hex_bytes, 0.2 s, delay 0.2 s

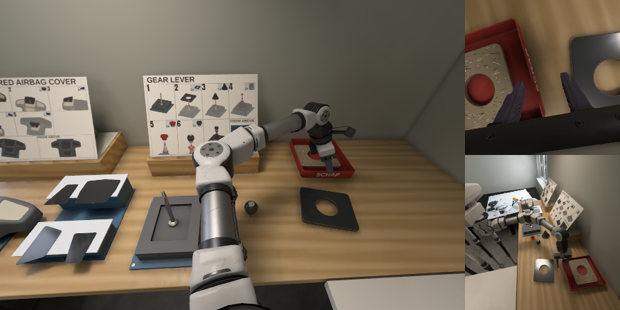R 353 480 530, 42 90 -4, -9 0 -100, 53. Base. Camera 576, 0 63 77, 100 0 0

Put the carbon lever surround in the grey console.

7B5A477E07D67FF853845800800800
